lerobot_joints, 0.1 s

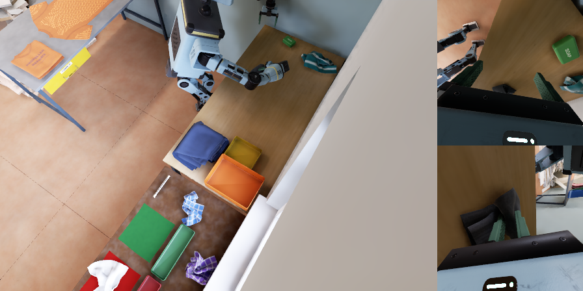R joints 90 34 -83 65 121 -96 -24, 464 -181 45, -61 46 -64, -51 39 77, 22. L joints 112 30 -86 76 101 -87 -67, 574 149 181, -9 -23 -97, 93 -38 0, 110. Torso joints 436. Base. Camera -30 -1452 1725, 4 39 -92, 99 -17 -3
{"right_j1.pos": 89.9, "right_j2.pos": 33.6, "right_j3.pos": -83.0, "right_j4.pos": 65.4, "right_j5.pos": 121.0, "right_j6.pos": -96.4, "right_j7.pos": -23.5, "right_grip.pos": 20, "left_j1.pos": 112.1, "left_j2.pos": 30.4, "left_j3.pos": -86.1, "left_j4.pos": 76.1, "left_j5.pos": 101.2, "left_j6.pos": -87.3, "left_j7.pos": -66.6, "left_grip.pos": 100, "t1.pos": 436.5, "forward.pos": 0.0, "left.pos": 0.0, "turn_left.pos": 0.0}

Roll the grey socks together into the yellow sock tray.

{"right_j1.pos": 90.0, "right_j2.pos": 33.4, "right_j3.pos": -82.9, "right_j4.pos": 64.5, "right_j5.pos": 120.9, "right_j6.pos": -97.0, "right_j7.pos": -24.1, "right_grip.pos": 20, "left_j1.pos": 112.1, "left_j2.pos": 30.4, "left_j3.pos": -86.1, "left_j4.pos": 76.1, "left_j5.pos": 101.2, "left_j6.pos": -87.3, "left_j7.pos": -66.6, "left_grip.pos": 100, "t1.pos": 436.5, "forward.pos": 0.0, "left.pos": -0.1, "turn_left.pos": 0.0}
